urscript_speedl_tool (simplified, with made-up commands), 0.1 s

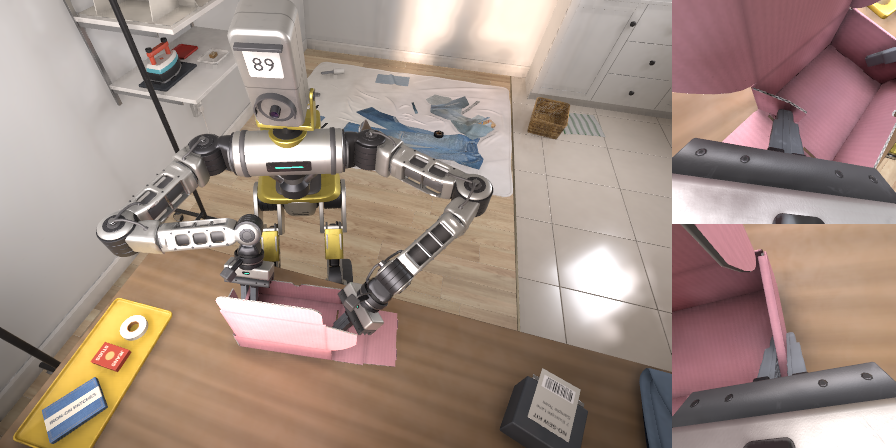R -221 813 422, -9 88 -46, -99 -2 14, 9. L -7 801 344, -63 72 -29, -41 1 91, 0. Base. Camera 850, 0 76 65, 100 0 0

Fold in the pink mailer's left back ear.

right: speedl(in_tool([0.000, 0.000, 0.000, 0.00, 0.00, 0.00]), a=5)
right: rq_move(255)
left: speedl(in_tool([0.076, 0.012, 0.073, 0.47, 0.00, -0.55]), a=5)
left: rq_move(255)
set_base([0.000, 0.000, 0.00])
